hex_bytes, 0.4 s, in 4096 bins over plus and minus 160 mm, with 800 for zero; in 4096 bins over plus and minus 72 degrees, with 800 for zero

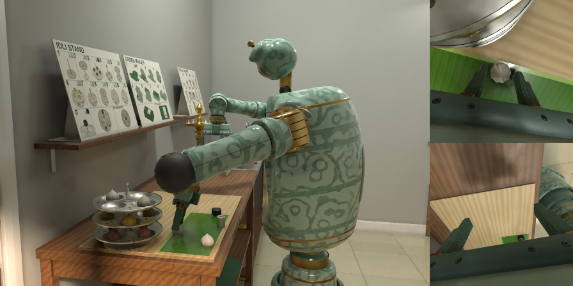R 8 255 1565, -3 99 -17, 99 1 -13, 110. L -112 403 1101, -25 97 3, 14 0 99, 48. Base. Camera 448, 0 14 99, 100 -1 0

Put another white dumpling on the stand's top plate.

80080080080080080000B7DF80687A7F67FE7FDB3D800800800
